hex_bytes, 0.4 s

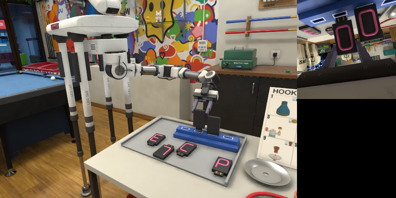R 228 330 822, -45 54 -72, 85 0 -53, 53. Base. Camera 477, -1 30 95, 100 4 0

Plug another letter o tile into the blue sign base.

88C8018598008008009EE800800800
